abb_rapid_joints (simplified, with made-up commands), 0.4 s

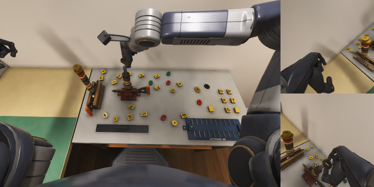R joints 16 107 -94 99 74 -61 77, 469 72 1039, -5 17 -98, 95 31 0, 13, tips 17 27 107, 17 65 108, 7 45 63, -10 43 56, -22 42 51. L joints 86 74 -47 83 83 -96 -19, 419 499 1079, -1 -9 -100, -98 18 0, 26, tips 16 -19 107, 16 -75 108, 6 -44 74, -10 -40 66, -21 -39 59. Torso joints 569. Base. Head 1 60. Camera 100 3 1414, 50 1 -87, 2 -100 0
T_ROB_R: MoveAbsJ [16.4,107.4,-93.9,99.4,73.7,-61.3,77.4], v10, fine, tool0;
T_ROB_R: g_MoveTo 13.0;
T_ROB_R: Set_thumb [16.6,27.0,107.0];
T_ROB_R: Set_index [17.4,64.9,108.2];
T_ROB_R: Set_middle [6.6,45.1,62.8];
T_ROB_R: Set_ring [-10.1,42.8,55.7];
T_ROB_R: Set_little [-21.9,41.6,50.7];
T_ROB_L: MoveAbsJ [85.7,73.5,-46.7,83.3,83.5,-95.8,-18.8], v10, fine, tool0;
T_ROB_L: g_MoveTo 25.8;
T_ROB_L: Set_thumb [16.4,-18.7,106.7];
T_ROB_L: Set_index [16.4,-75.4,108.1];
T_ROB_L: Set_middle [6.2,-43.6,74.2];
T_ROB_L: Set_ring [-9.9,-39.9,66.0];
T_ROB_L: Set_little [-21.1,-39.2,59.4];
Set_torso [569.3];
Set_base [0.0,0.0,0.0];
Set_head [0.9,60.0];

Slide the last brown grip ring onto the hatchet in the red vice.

T_ROB_R: MoveAbsJ [14.7,106.6,-95.3,99.5,71.2,-62.0,81.2], v30, fine, tool0;
T_ROB_R: g_MoveTo 0.0;
T_ROB_R: Set_thumb [16.4,30.0,105.7];
T_ROB_R: Set_index [18.4,57.4,105.1];
T_ROB_R: Set_middle [6.6,45.1,62.7];
T_ROB_R: Set_ring [-10.6,42.4,56.0];
T_ROB_R: Set_little [-21.5,41.4,51.1];
T_ROB_L: g_MoveTo 25.4;
T_ROB_L: Set_thumb [16.2,-19.1,107.5];
T_ROB_L: Set_index [16.8,-75.4,108.1];
T_ROB_L: Set_middle [6.2,-43.7,73.9];
T_ROB_L: Set_ring [-9.9,-39.8,66.0];
T_ROB_L: Set_little [-20.8,-39.3,59.4];
Set_base [0.0,0.1,0.0];
